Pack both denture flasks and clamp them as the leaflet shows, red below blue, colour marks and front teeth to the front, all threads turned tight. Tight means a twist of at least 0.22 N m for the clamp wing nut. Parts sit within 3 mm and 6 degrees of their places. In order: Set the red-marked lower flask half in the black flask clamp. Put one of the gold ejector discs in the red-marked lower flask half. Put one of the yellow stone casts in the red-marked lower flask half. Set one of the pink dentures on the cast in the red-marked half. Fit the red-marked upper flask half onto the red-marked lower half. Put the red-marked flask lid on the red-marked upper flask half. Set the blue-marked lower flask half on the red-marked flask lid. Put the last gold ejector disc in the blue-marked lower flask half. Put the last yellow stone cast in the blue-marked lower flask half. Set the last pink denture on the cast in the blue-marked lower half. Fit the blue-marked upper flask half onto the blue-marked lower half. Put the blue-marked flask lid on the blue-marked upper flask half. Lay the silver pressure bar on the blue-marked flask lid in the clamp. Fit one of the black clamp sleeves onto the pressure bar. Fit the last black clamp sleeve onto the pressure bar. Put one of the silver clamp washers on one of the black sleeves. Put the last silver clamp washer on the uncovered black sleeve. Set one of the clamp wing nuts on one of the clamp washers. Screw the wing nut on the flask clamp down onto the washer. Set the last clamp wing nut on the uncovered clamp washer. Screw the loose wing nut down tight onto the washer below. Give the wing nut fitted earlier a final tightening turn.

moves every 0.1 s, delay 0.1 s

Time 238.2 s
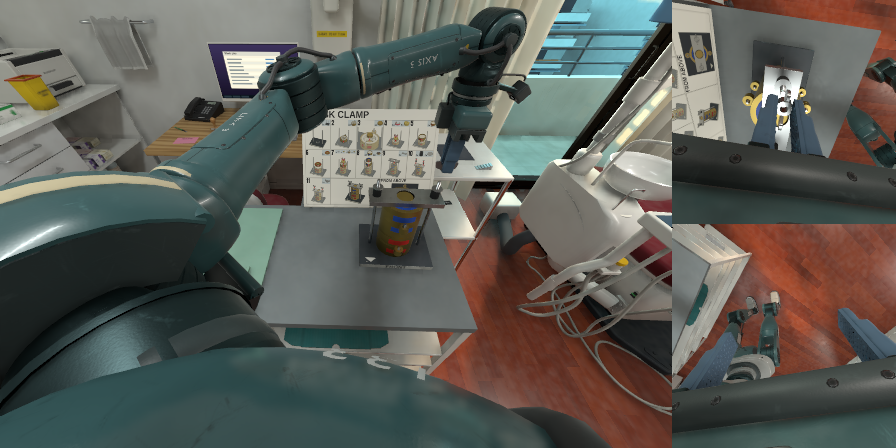C545 R616516247500600500574500433110e599484178 L558568364500600500487500401015e486529349 E542545

L499506500
L499506501
L499505501
L500505500
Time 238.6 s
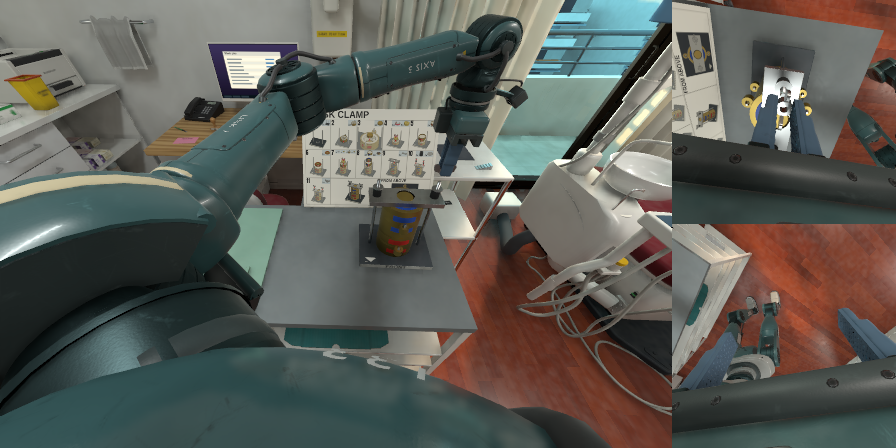C545 R616516247500600500574500433110e599484178 L558570364500600500487500401015e485530350 E542545

L500506500
L500506500
L500505500
L500505500
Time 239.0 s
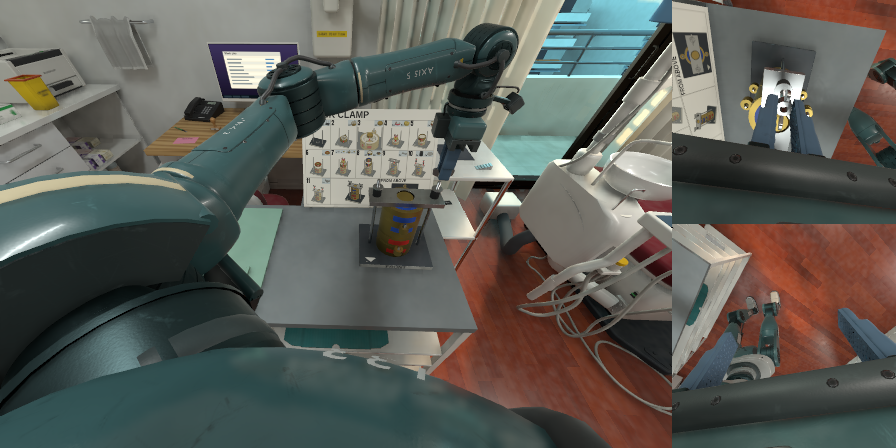C545 R616516247500600500574500433110e599484178 L558572364500600500487500401015e485531350 E542545

L500505500
L500505500
L500506500
L500506500
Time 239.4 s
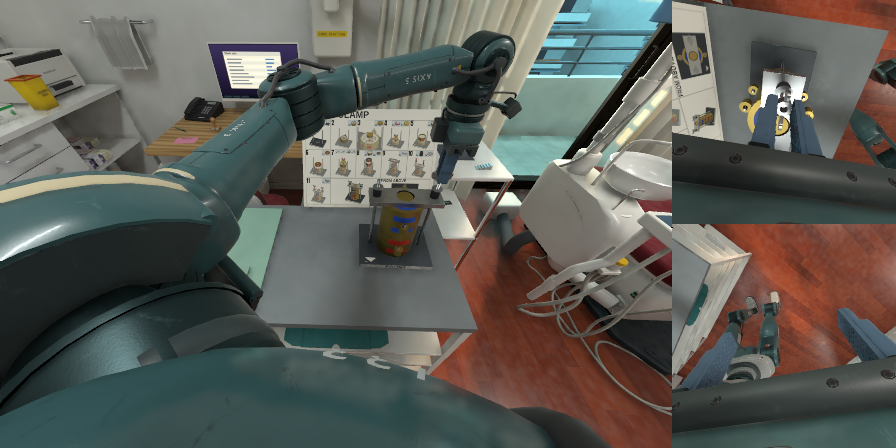C545 R616516247500600500574500433110e599484178 L558575364500600500487500401015e485532350 E542545

L500505500
L500505500
L500505500
L500505500
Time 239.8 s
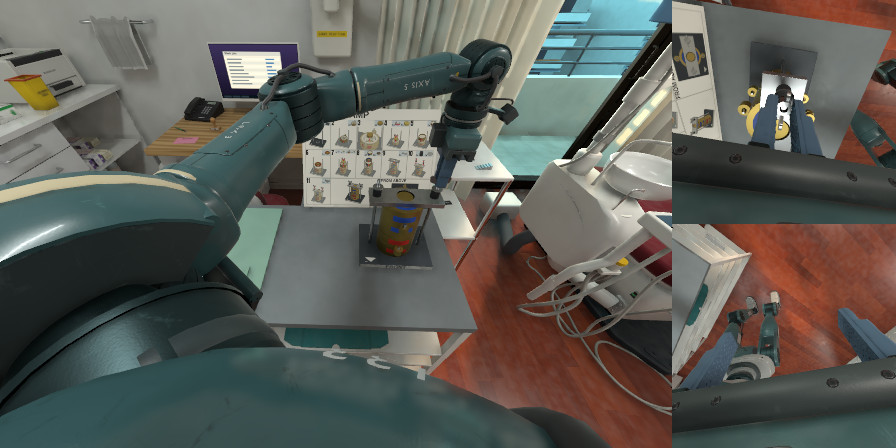C545 R616516247500600500574500433110e599484178 L558577364500600500487500401015e484533350 E542545

L500504500
L500502500
hold
hold
L500501500500522500500
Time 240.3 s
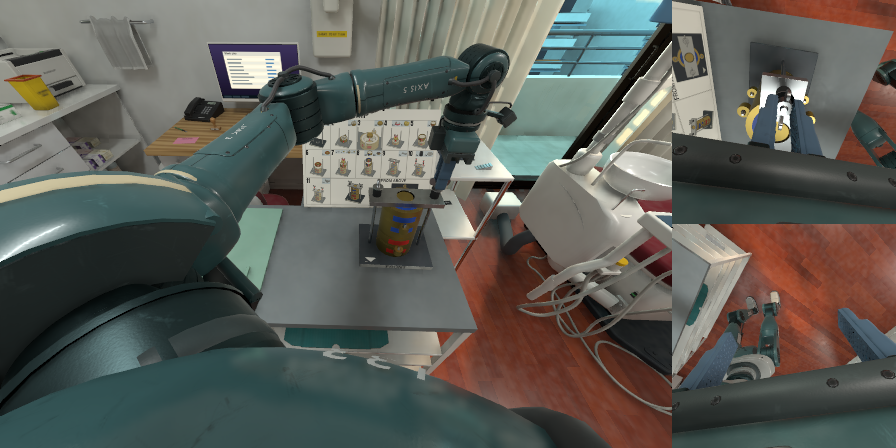C545 R616516247500600500574500433110e599484178 L558578364500600500487500401015e484534350 E542545

L500502500500543500500
L500502500500551500500
L500502500500552500500
L500502501500553500500
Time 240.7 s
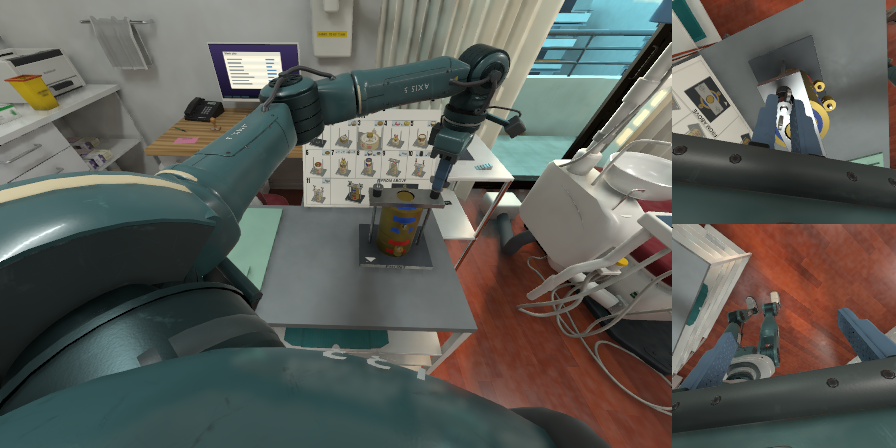C545 R616516247500600500574500433110e599484178 L558578364500600500433500426015e485534350 E542545

L500502501500552499500
L501502501500552499500
L501502501500549500531
L501502501500531500500
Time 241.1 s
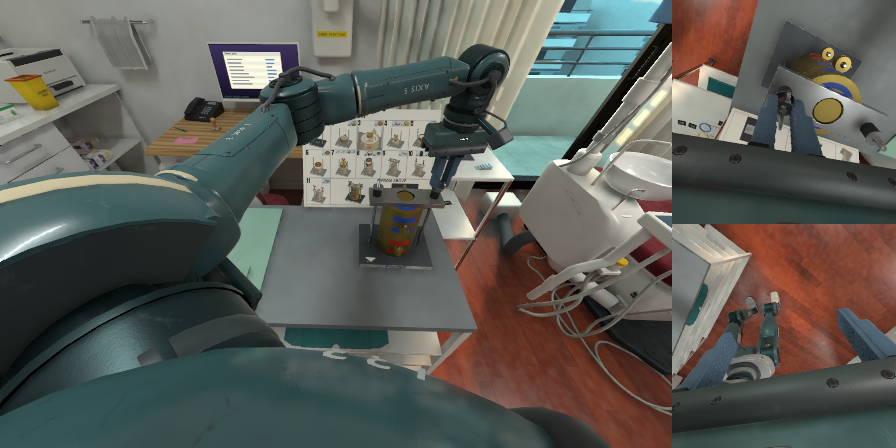C545 R616516247500600500574500433110e599484178 L558578364500600500400500495015e485534350 E542545

hold
hold
hold
hold
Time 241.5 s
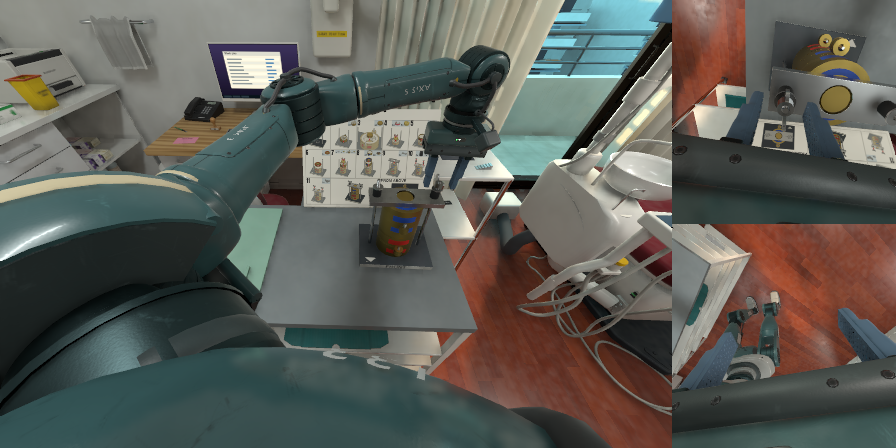C545 R616516247500600500574500433110e599484178 L558579364499600500401500513046e485534350 E542545

L501500501500499500500
L506499509500492500500
L511499516500485500500
L513500517501482500500
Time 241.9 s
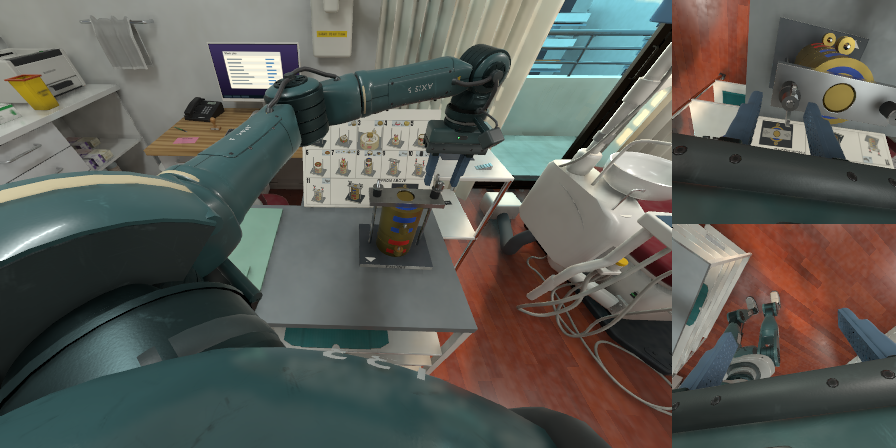C545 R616516247500600500574500433110e599484178 L560578367500600499400500504046e487534350 E542545

L513500514501481500500
L513500508500481500500
L514500502500481500500
L514500495500481500500
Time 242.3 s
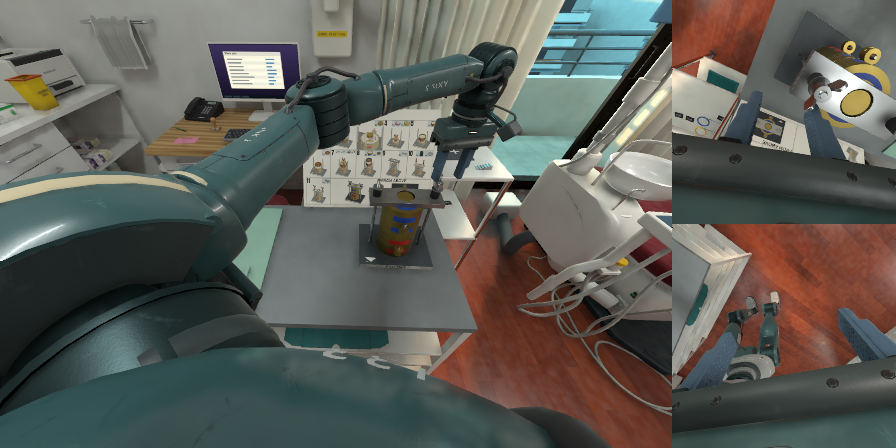C545 R616516247500600500574500433110e599484178 L565579372499600499403499476047e495533346 E542545

L512500490501482499500
L508500487501481499500
L504500485500481500500
L498500485499481500500
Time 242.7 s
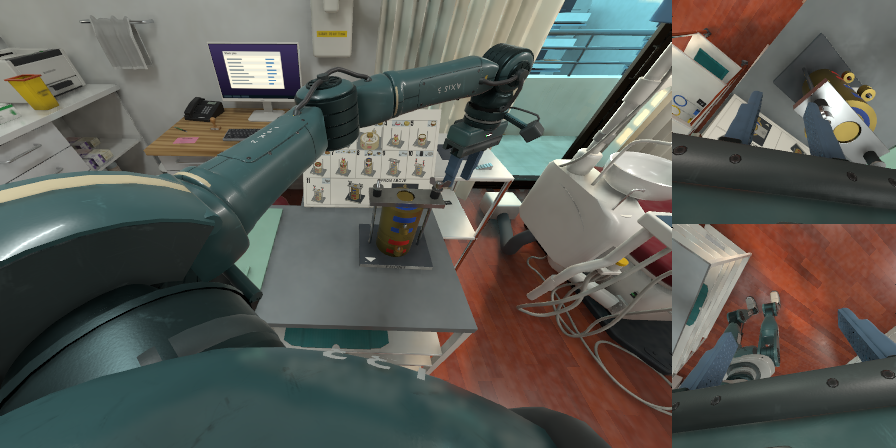C545 R616516247500600500574500433110e599484178 L569579367500600500414500449046e498533345 E542545

L492500488500481500500
L487500493500481500500
L483500497499481500500
L480500503499481500500
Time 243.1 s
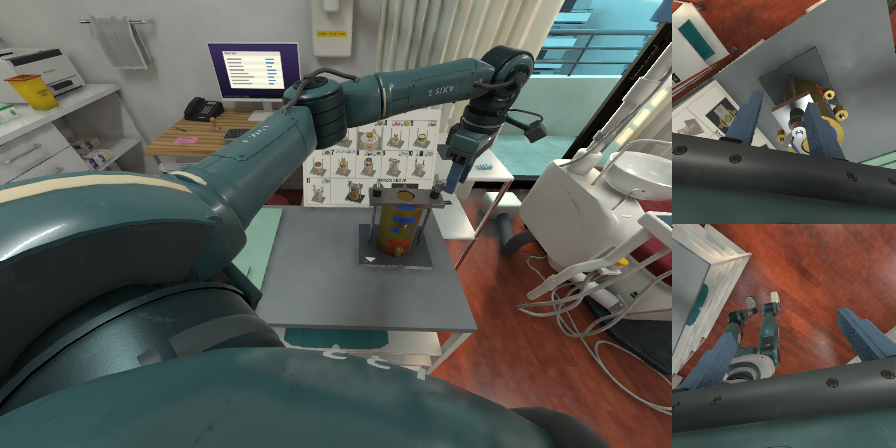C545 R616516247500600500574500433110e599484178 L565579363500600500432500427046e494534347 E542545

L478500508500481500500
L478500512500481501500
L480500515500481501500
L485500517500482500500
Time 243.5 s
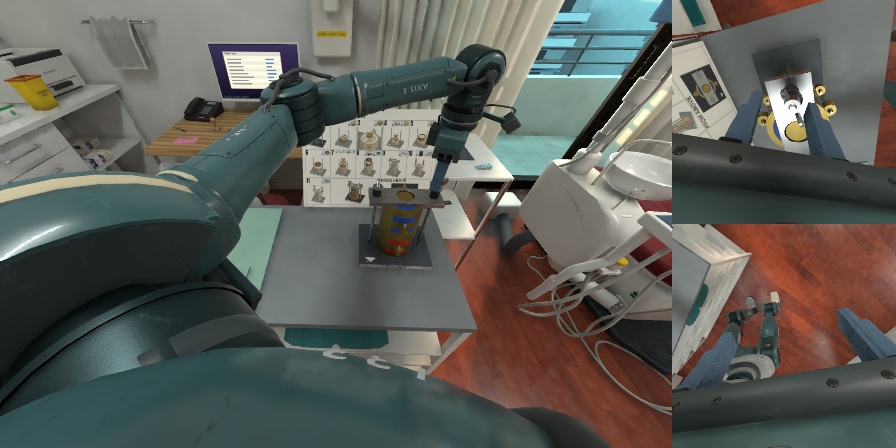C545 R616516247499600500574501433110e599484178 L556579367500600500456500410046e485534350 E542545

L491500517500482500500
L498501516500481501500
L504501514500481500500
L510500510500481500500
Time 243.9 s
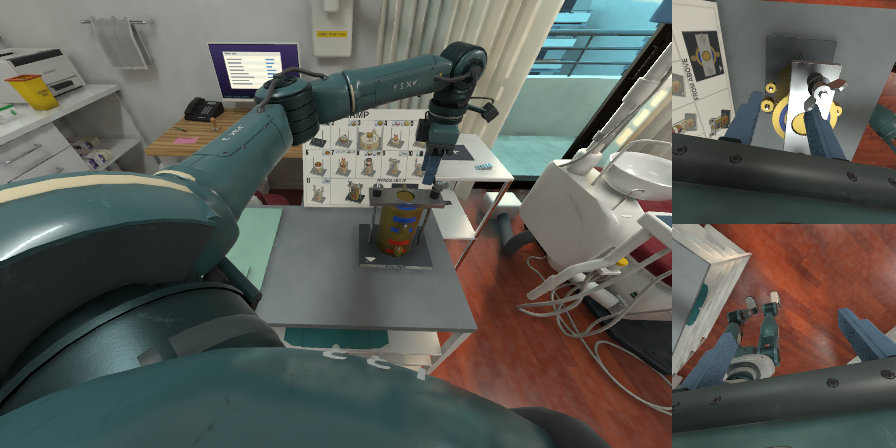C545 R616516247500600500574500433110e599484178 L554579374500600500483500401047e483535351 E542545

L513500506500481500500
L515500501501482500500
L515500497501481500500
L513500492500481500500
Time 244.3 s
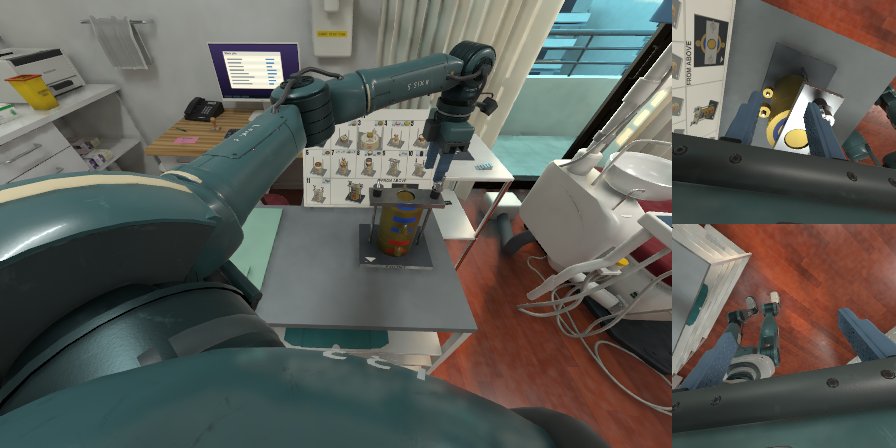C545 R616516247500600500574500433110e599484178 L559579376500600500512500401046e489534349 E542545

L508500489500481500500
L502500485500482500500
L496500483500482500500
L490500482500481500500
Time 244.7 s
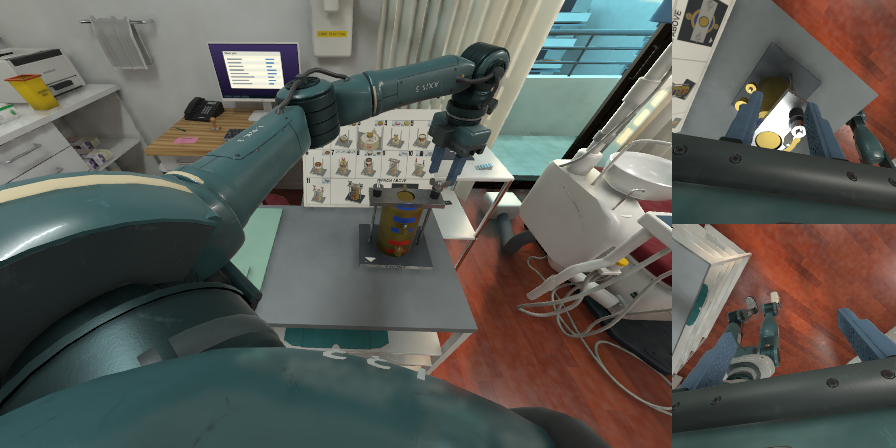C545 R616516247500600500574500433110e599484178 L561579370500600500539500408046e491534348 E542545

L485500483500481500500
L480500485499481500500
L478500488499481500500
L479500494500481500500
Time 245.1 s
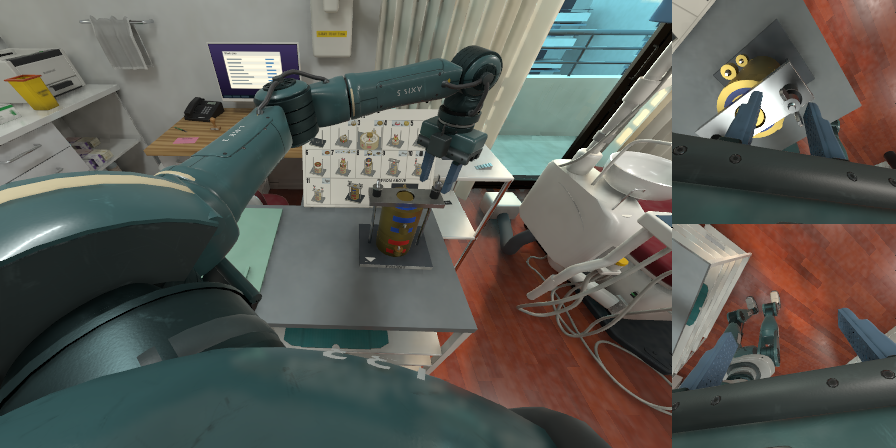C545 R616516247499600500574501433110e599484178 L554579364500600500564500423046e482535351 E542545

L481500500500481501500
L485500505499481501500e485497502
L489500509499481500500
L494500513500481500500
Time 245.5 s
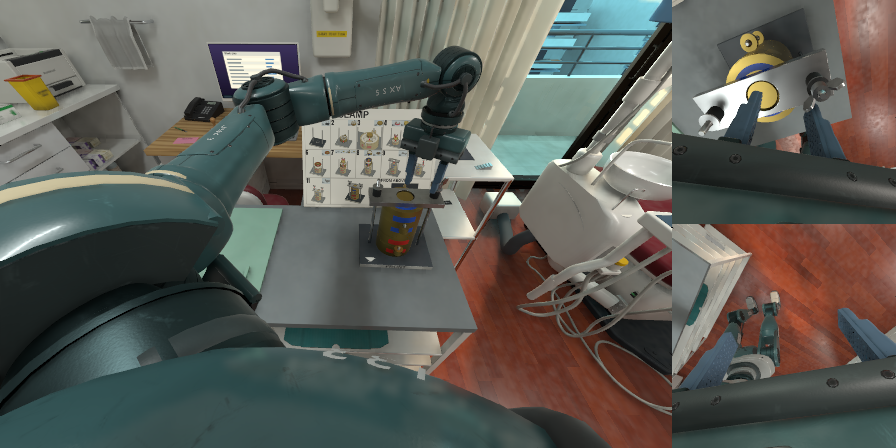C545 R616516247499600500574501433110e599484178 L547579364500600500583500444047e474535353 E542545

L499500516500481501500
L504500515500481501500
L508501513500481500500
L512501508500481500500
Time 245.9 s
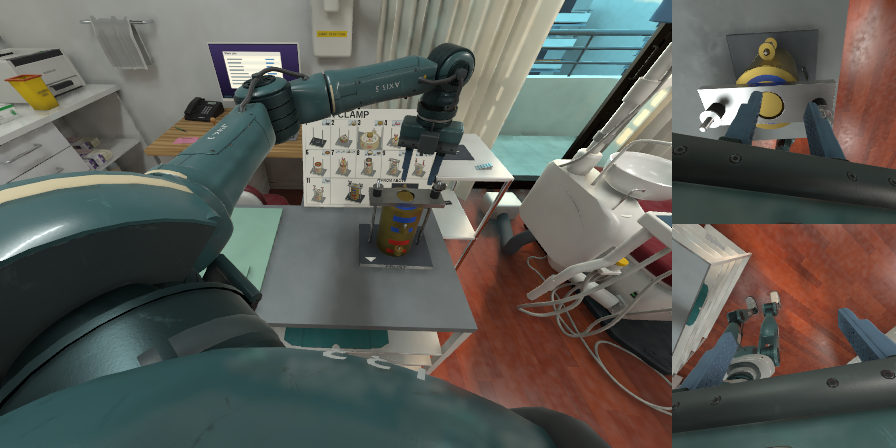C545 R616516247500600500574500433110e599484178 L547579370500600500596500471046e475535353 E542545

L514501502500481500500
L515500495501481500500
L514500490501481500500
L512500483500482500500
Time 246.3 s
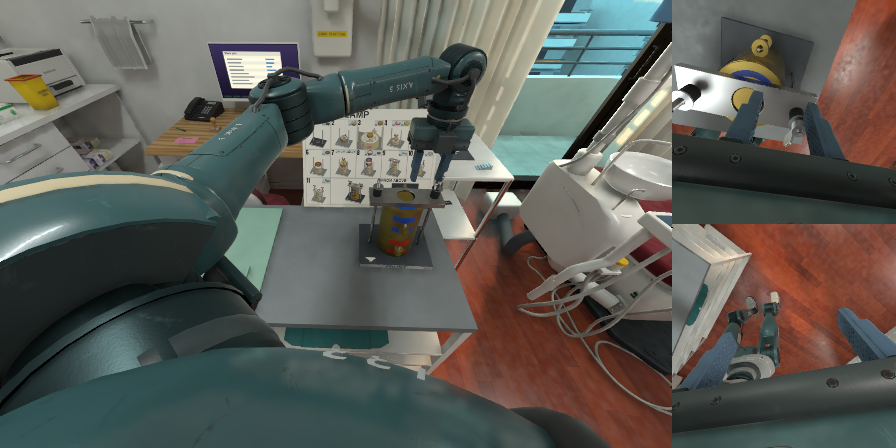C545 R616516247500600500574500433110e599484178 L553579370499600500600501499046e480535351 E542545

L510500479500482500500
L506500476500482500500
L503500476500483500500
L501500485500489500500
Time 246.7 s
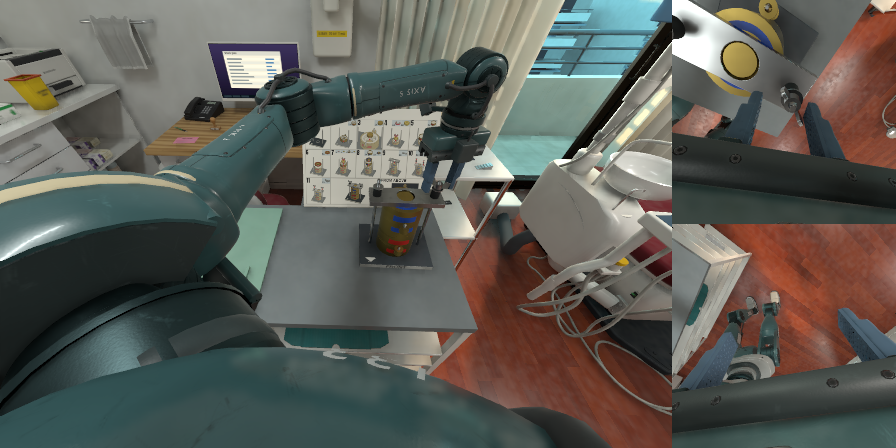C545 R616516247500600500574500433110e599484178 L556579360500600500596500527046e483535351 E542545

hold
hold
hold
hold
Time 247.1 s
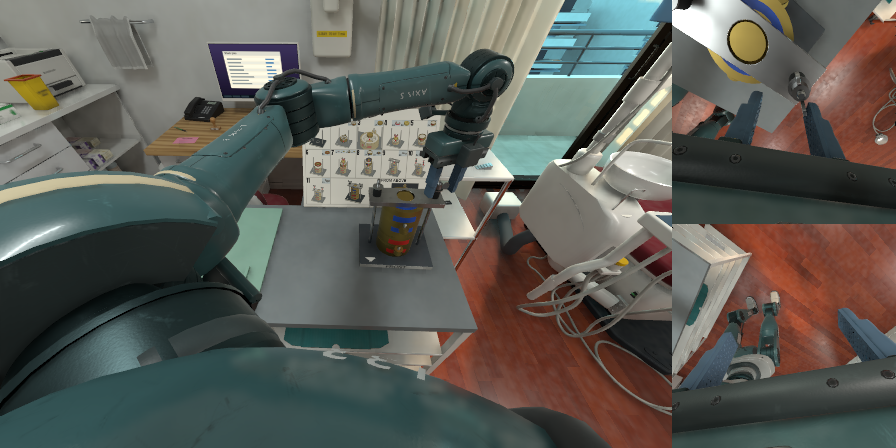C545 R616516247500600500574500433110e599484178 L556579358500600500594500533046e482535351 E542545

hold
L496500493500492500500
L493500487500484500500
L489500488500481500500
L487499493499481500500
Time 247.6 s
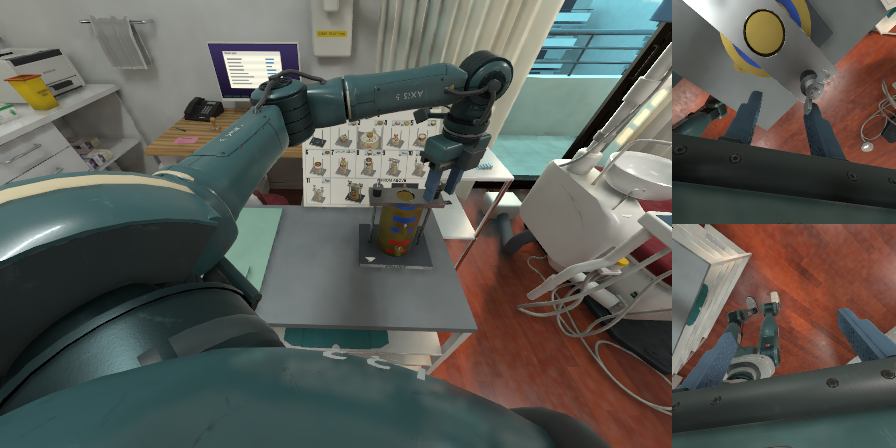C545 R616516247500600500574500433110e599484178 L554579355500600500588500547047e481535351 E542545

L486499500499481500500
L487500506500481500500
L489500510500481501500
L491500513500481501500
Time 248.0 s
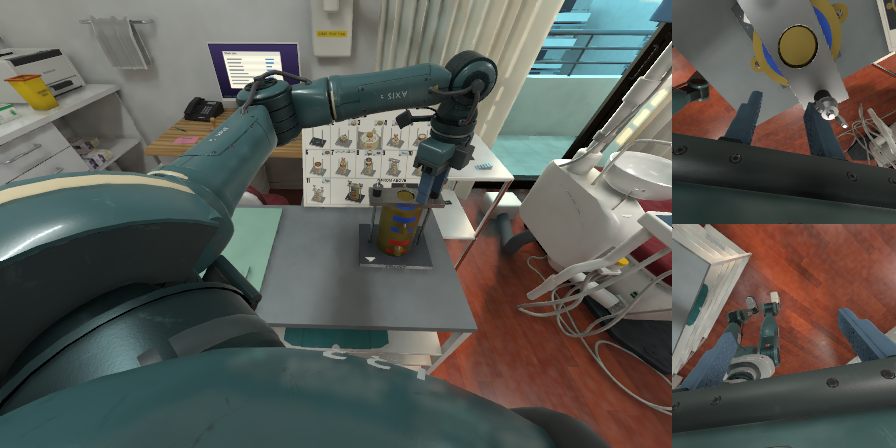C545 R616516247499600500574501433110e599484178 L549579355500600500571500570046e475536353 E542545

L497500515500481500500
L503500514500481500500
L510501511500481500500
L515501509500481500500
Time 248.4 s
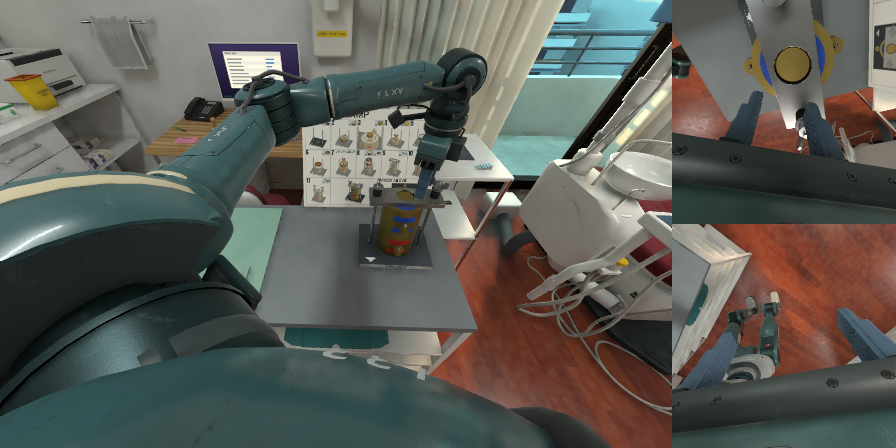C545 R616516247500600500574500433110e599484178 L549579361500600500548500588046e474536353 E542545

L520501505500481500500
L522500501501482500488
L516500502501489500500
L508500504500497500467
